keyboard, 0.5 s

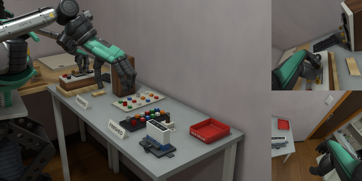R -67 302 767, 1 100 -1, 98 -1 -19, 60, tips 15 9 124, 21 84 125, 4 84 125, -12 85 122, -27 87 109. L -300 531 1576, 1 100 -1, -47 0 -88, 7, tips 19 -35 124, 25 -59 126, 5 -55 124, -10 -43 56, -22 -42 51. Base. Camera 645, -1 39 92, 100 3 0

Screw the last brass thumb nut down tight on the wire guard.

L> z8 thumb 4 17 4 index 2 -14 2 middle 0 -10 2
